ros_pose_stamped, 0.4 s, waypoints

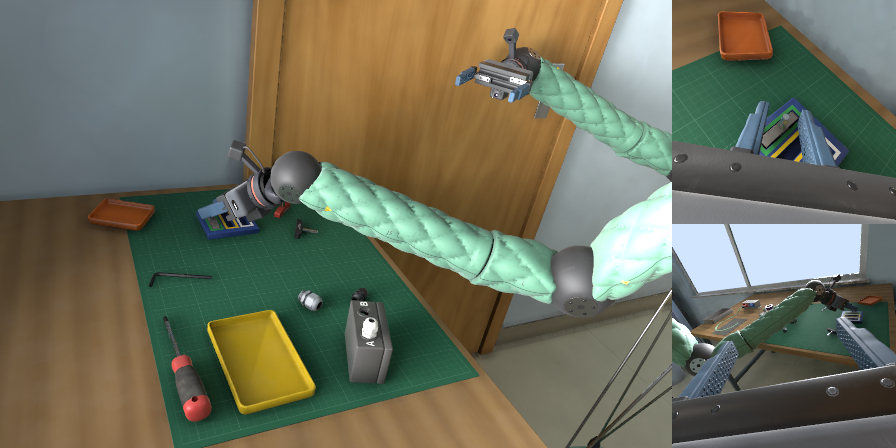R 634 -123 1049, 9 99 -7, 100 -9 -1, 110. L 955 353 824, 81 6 -59, 8 -100 0, 34. Camera 339 1066 1372, 38 -77 -51, -85 -51 13
right_pose: {position: {x: 0.6341, y: -0.1225, z: 1.0485}, orientation: {x: -0.540, y: -0.493, z: -0.501, w: 0.462}}
right_gripper: {position: 0.1100}
left_pose: {position: {x: 0.9549, y: 0.3533, z: 0.8235}, orientation: {x: -0.890, y: -0.034, z: -0.454, w: 0.019}}
left_gripper: {position: 0.0341}

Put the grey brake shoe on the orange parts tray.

right_pose: {position: {x: 0.6334, y: -0.1229, z: 1.0489}, orientation: {x: -0.540, y: -0.494, z: -0.501, w: 0.462}}
left_pose: {position: {x: 0.9574, y: 0.3531, z: 0.8217}, orientation: {x: -0.891, y: -0.036, z: -0.452, w: 0.017}}
left_gripper: {position: 0.0001}
